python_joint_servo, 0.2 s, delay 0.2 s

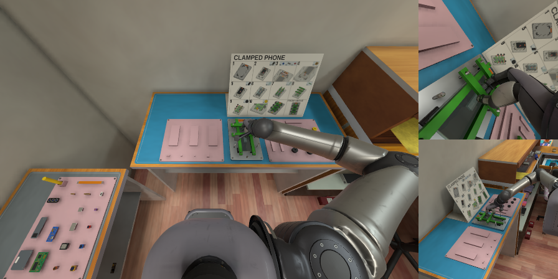R joints 89 65 72 120 -137 -58 68, 489 -174 45, 1 -5 -100, 100 6 1, 12, tips 13 26 105, 20 51 106, 6 50 106, -8 36 47. Torso joints 830. Base. Head 0 59. Camera 119 -2 602, 52 0 -86, 0 -100 0
arm.servo_j([1.558, 1.129, 1.253, 2.095, -2.397, -1.004, 1.192])
arm.gripper.move(0.012)
arm.move_thumb(0.013, 0.026, 0.105)
arm.move_index(0.020, 0.051, 0.106)
arm.move_middle(0.006, 0.050, 0.106)
arm.move_ring(-0.008, 0.036, 0.047)
torso.move(0.830)
base.move(0.000, 0.000, 0.000)
head.move(0.002, 1.029)

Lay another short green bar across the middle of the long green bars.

arm.servo_j([1.586, 1.143, 1.262, 2.111, -2.361, -1.021, 1.169])
arm.gripper.move(0.021)
arm.move_thumb(0.013, 0.022, 0.105)
arm.move_index(0.021, 0.057, 0.106)
arm.move_middle(0.006, 0.055, 0.106)
